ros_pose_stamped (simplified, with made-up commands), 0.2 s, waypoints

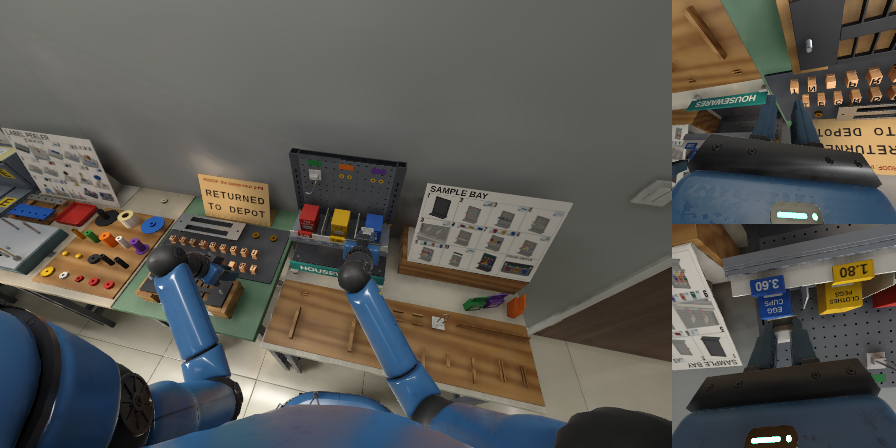R 576 -50 279, 86 -16 -48, 16 99 -5, 25. L 451 359 216, 35 -23 -91, 53 85 -1, 24. Base. Camera 106 6 925, 62 5 -78, 8 -100 0
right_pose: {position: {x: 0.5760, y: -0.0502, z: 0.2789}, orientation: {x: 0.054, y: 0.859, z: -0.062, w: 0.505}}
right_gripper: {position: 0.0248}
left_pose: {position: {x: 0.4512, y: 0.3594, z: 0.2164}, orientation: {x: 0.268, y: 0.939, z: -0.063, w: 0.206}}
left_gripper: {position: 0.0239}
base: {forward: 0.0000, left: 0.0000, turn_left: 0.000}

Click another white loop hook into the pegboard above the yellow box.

right_pose: {position: {x: 0.6052, y: -0.0285, z: 0.3056}, orientation: {x: 0.060, y: 0.819, z: -0.065, w: 0.567}}
right_gripper: {position: 0.0002}
left_pose: {position: {x: 0.4513, y: 0.3595, z: 0.2162}, orientation: {x: 0.268, y: 0.939, z: -0.063, w: 0.206}}
base: {forward: 0.0000, left: 0.0001, turn_left: 0.000}
